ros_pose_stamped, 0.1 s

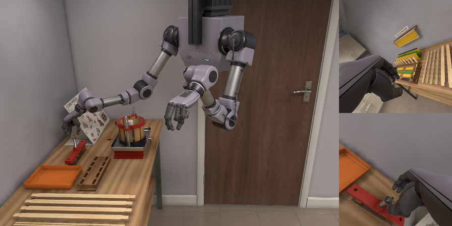R 592 -476 160, -1 0 -100, 71 -70 -1, 39, tips 15 19 124, 23 73 126, 5 74 125, -11 40 66, -27 38 59. L 508 288 410, 29 6 -95, -96 0 -29, 22, tips 15 -28 124, 22 -66 126, 5 -65 125, -11 -40 66, -27 -37 60. Base. Camera 1122 978 815, -61 -71 -36, -75 66 -3
right_pose: {position: {x: 0.5924, y: -0.4763, z: 0.1601}, orientation: {x: -0.923, y: -0.385, z: 0.002, w: 0.003}}
right_gripper: {position: 0.0392}
right_thumb: {thumb_x: 0.0148, thumb_y: 0.0192, thumb_z: 0.1244}
right_index: {index_x: 0.0228, index_y: 0.0732, index_z: 0.1257}
right_middle: {middle_x: 0.0050, middle_y: 0.0737, middle_z: 0.1253}
right_ring: {ring_x: -0.0113, ring_y: 0.0403, ring_z: 0.0656}
right_little: {little_x: -0.0270, little_y: 0.0376, little_z: 0.0591}
left_pose: {position: {x: 0.5085, y: 0.2884, z: 0.4100}, orientation: {x: -0.701, y: 0.697, z: -0.082, w: 0.128}}
left_gripper: {position: 0.0223}
left_thumb: {thumb_x: 0.0151, thumb_y: -0.0281, thumb_z: 0.1243}
left_index: {index_x: 0.0221, index_y: -0.0655, index_z: 0.1256}
left_middle: {middle_x: 0.0050, middle_y: -0.0652, middle_z: 0.1252}
left_ring: {ring_x: -0.0113, ring_y: -0.0401, ring_z: 0.0660}
left_little: {little_x: -0.0270, little_y: -0.0374, little_z: 0.0596}
base: {forward: 0.0000, left: 0.0000, turn_left: 0.000}

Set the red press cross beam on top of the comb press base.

right_pose: {position: {x: 0.5914, y: -0.4762, z: 0.1381}, orientation: {x: -0.925, y: -0.381, z: 0.002, w: 0.003}}
right_gripper: {position: 0.0306}
right_thumb: {thumb_x: 0.0148, thumb_y: 0.0228, thumb_z: 0.1244}
right_index: {index_x: 0.0218, index_y: 0.0672, index_z: 0.1257}
right_middle: {middle_x: 0.0050, middle_y: 0.0687, middle_z: 0.1253}
right_ring: {ring_x: -0.0115, ring_y: 0.0405, ring_z: 0.0653}
right_little: {little_x: -0.0273, little_y: 0.0374, little_z: 0.0588}
left_pose: {position: {x: 0.5085, y: 0.2883, z: 0.4100}, orientation: {x: -0.701, y: 0.697, z: -0.082, w: 0.128}}
left_gripper: {position: 0.0222}
left_thumb: {thumb_x: 0.0150, thumb_y: -0.0280, thumb_z: 0.1240}
left_index: {index_x: 0.0224, index_y: -0.0661, index_z: 0.1257}
left_middle: {middle_x: 0.0050, middle_y: -0.0648, middle_z: 0.1251}
left_ring: {ring_x: -0.0114, ring_y: -0.0404, ring_z: 0.0657}
left_little: {little_x: -0.0270, little_y: -0.0374, little_z: 0.0597}
base: {forward: -0.0001, left: 0.0001, turn_left: 0.000}
